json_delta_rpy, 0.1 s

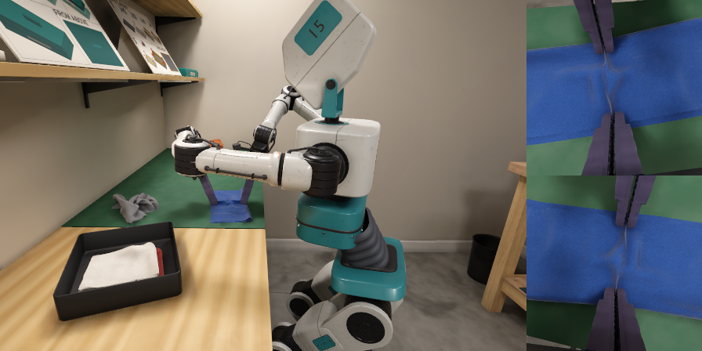R 373 -38 17, 23 14 -96, 50 -87 0, 2. L 472 18 17, -29 -16 -94, -49 87 0, 3. Base. Camera -69 876 443, 35 -88 -31, -92 -38 2

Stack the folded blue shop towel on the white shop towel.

{"right": {"position": {"x": -0.1, "y": 0.9, "z": 4.4}, "grip": 0.04}, "left": {"position": {"x": 0.1, "y": 0.0, "z": 4.2}, "grip": 0.00}}
